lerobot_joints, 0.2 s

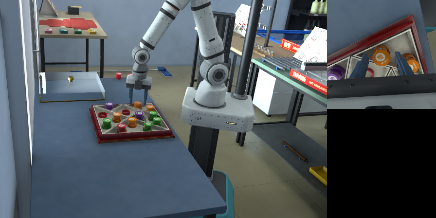R joints 66 16 135 0 30 108, 205 -330 834, 0 0 -100, -11 99 0, 54. Torso joints 415. Base. Camera 1694 -28 1478, -91 -11 -40, -16 98 9
{"j1.pos": 66.2, "j2.pos": 15.6, "j3.pos": 134.5, "j4.pos": -0.2, "j5.pos": 30.0, "j6.pos": 107.8, "grip.pos": 49, "t1.pos": 414.8, "forward.pos": 0.0, "left.pos": 0.0, "turn_left.pos": 0.0}

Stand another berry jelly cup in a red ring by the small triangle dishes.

{"j1.pos": 67.8, "j2.pos": 12.3, "j3.pos": 133.8, "j4.pos": -0.1, "j5.pos": 34.0, "j6.pos": 105.9, "grip.pos": 49, "t1.pos": 414.8, "forward.pos": 0.0, "left.pos": 0.0, "turn_left.pos": 0.0}
